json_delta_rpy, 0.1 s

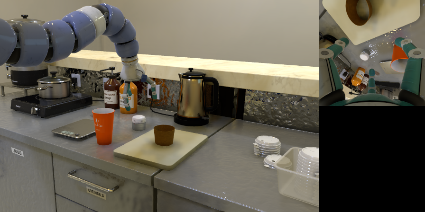R 959 -152 190, 30 1 -95, -54 83 -16, 117, tips 0 -66 147, 58 33 147, -57 33 147. Camera 28 -849 463, 82 52 -25, 54 -84 1

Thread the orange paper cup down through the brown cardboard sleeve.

{"arm": {"position": {"x": -9.5, "y": 20.2, "z": -0.3}, "rotation": {"roll": 0.1, "pitch": 0.3, "yaw": 1.3}}}
